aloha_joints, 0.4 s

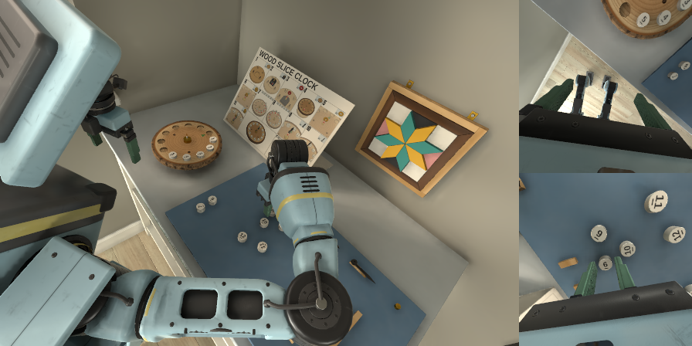R joints 142 73 -96 107 -84 96 -25, 488 -417 35, -1 0 -100, -85 52 1, 32. L joints 148 10 -75 107 -66 100 -78, 370 -18 161, 0 0 -100, 0 -100 0, 110. Torso joints 226. Base. Camera 62 -487 624, 66 20 -73, 41 -91 12
[2.577, 0.176, -1.318, 1.874, -1.145, 1.751, -1.360, 1.00, 2.473, 1.276, -1.677, 1.860, -1.461, 1.673, -0.436, 0.30, 0.226, 0.000, 0.000, 0.000]

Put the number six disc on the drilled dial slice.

[2.576, 0.176, -1.318, 1.875, -1.145, 1.751, -1.360, 1.00, 2.463, 1.277, -1.681, 1.862, -1.468, 1.660, -0.437, 0.00, 0.226, 0.000, 0.000, 0.000]
